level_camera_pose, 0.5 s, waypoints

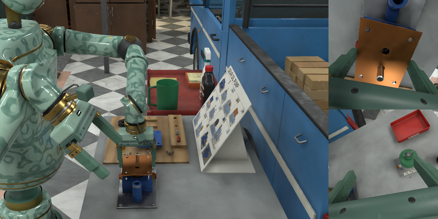R -109 418 718, 68 73 0, -12 12 -99, 110. L -81 688 1127, 2 100 1, -100 2 -4, 96. Base. Camera 763, 0 40 92, 100 -1 0
R473605430568573500488512401110 L480672532502600501400502496096 B500500500

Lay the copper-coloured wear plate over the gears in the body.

R473604430 L479675532502600501400502496086
